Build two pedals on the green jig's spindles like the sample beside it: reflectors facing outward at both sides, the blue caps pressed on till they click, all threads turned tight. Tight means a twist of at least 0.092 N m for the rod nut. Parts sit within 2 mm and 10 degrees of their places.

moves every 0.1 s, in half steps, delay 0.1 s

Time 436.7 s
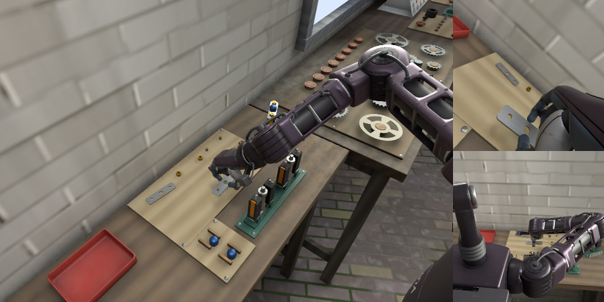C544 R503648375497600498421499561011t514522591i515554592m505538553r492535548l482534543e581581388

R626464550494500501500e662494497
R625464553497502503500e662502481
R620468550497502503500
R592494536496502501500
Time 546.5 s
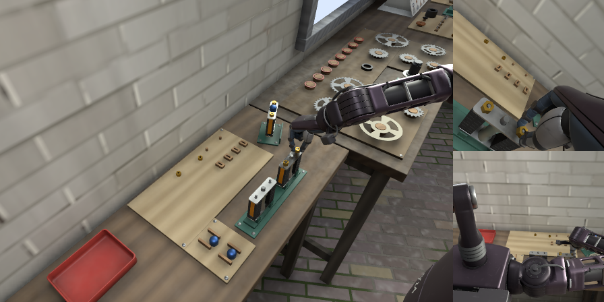C544 R547641397499600501427499569000t507531605i519547606m506538558r491535552l482534547e631582382

Rt508509497
Rt508510497
Ri498490496
hold
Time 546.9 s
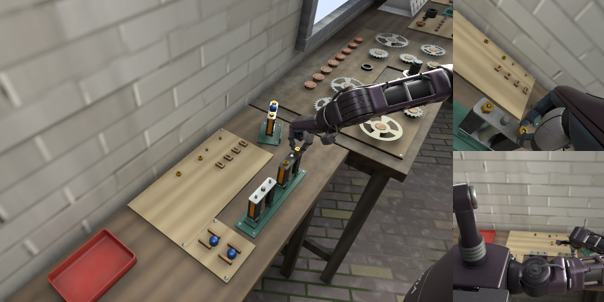C544 R547641397499600501427499569002t510529605i515549606m506538558r491535552l482534547e631582382

Rt503500500i499501500
Rt502497500i500504500
Rt501496499i499504499
Rt498497499i501503499
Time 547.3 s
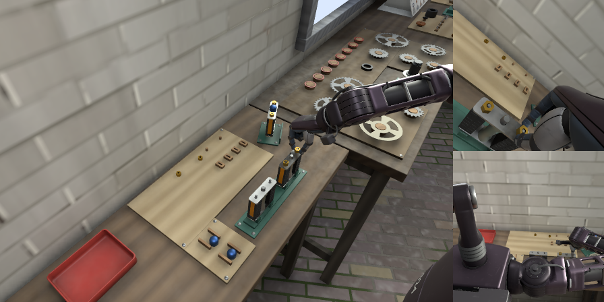C544 R547641397499600501427499569006t513527605i513552606m506538558r491535552l482534547e631582382

Rt493499500i505501500
Rt490502500i510498500
Rt490505500i510495500
Rt495506500i505494500
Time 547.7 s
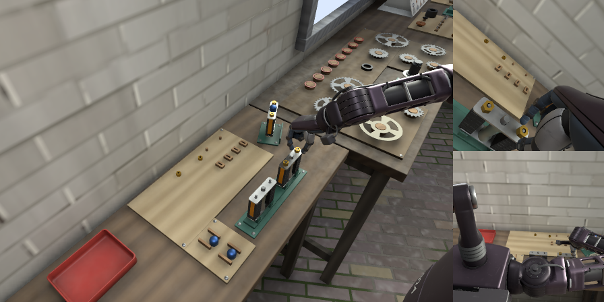C544 R547641397499600501427499569005t504527605i522552606m506538558r491535552l482534547e631582382

Rt502508499i499492499
Rt508510499i495490498
Rt509510498i495490497
Rt508506499i496494498
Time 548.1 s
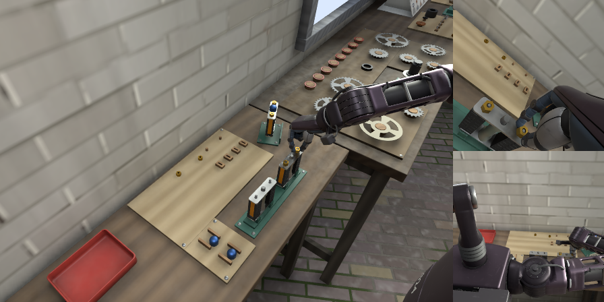C544 R547641397499600501427499569000t504533605i521546606m506538558r491535552l482534547e631582382

Rt509506499
Rt509506498
Rt509507498i497493497
Rt509508497
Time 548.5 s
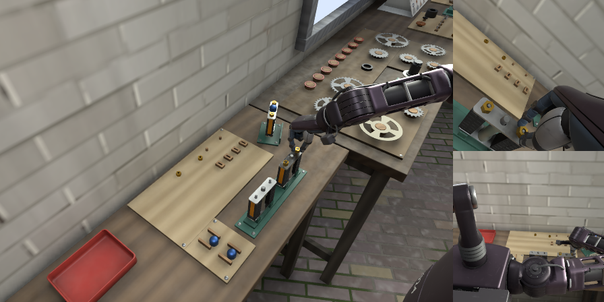C544 R547641397499600501427499569000t507531605i519547606m506538558r491535552l482534547e631582382

Rt508509497i496491496
hold
Rt507511497
Ri501490497
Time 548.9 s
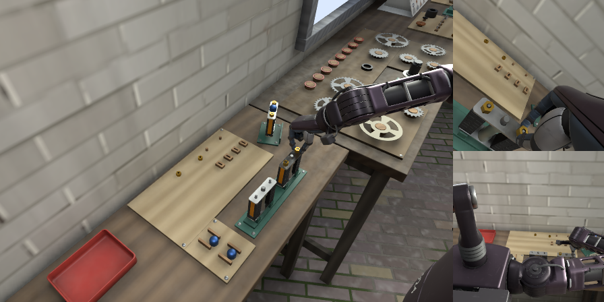C544 R547641397499600501427499569002t511529605i514549606m506538558r491535552l482534547e631582382

Rt502498499i499502500
Rt501496499i499505500
Rt500496500i500504500
Rt495498500i504502500
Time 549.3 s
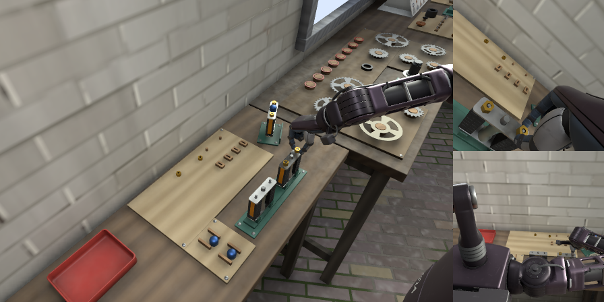C544 R547641397499600501427499569006t513526604i513553606m506538558r491535552l482534547e631582382

R500500498t491501500i508499500
Rt489504500i510496500
Rt493506500i507495500
Rt499507500i501493499
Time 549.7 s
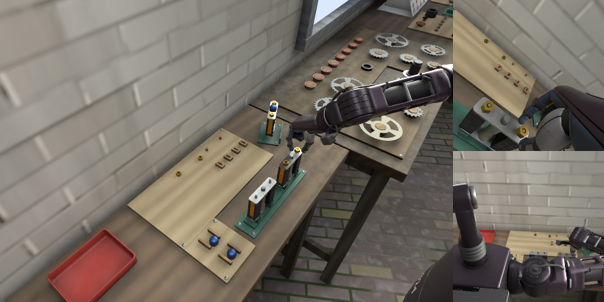C544 R547641397499600501427499569005t503527605i522551606m506538558r491535552l482534547e631582382

Rt506510499i496490498
Rt509510498i495489497
Rt509506499i496493498
hold
